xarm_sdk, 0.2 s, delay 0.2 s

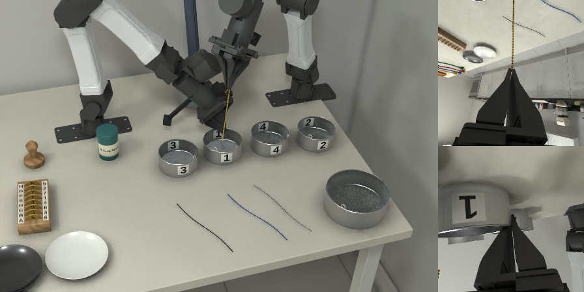R 196 14 40, 19 69 -69, -97 26 -1, 3. L 320 -18 276, 36 -44 -82, 77 63 0, 3. Camera 1547 -477 1206, -72 26 -65, 31 95 4
right.set_servo_cartesian([195.5, 13.9, 39.5, -179.4, 46.0, -104.5])
right.set_gripper_position(38)
left.set_servo_cartesian([319.9, -17.8, 276.0, 179.9, 35.1, 129.2])
left.set_gripper_position(30)

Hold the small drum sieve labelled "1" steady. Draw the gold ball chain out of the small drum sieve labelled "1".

right.set_servo_cartesian([195.4, 13.6, 39.0, -179.5, 45.9, -104.5])
right.set_gripper_position(209)
left.set_servo_cartesian([320.2, -17.0, 276.2, 179.9, 35.1, 129.3])
left.set_gripper_position(24)
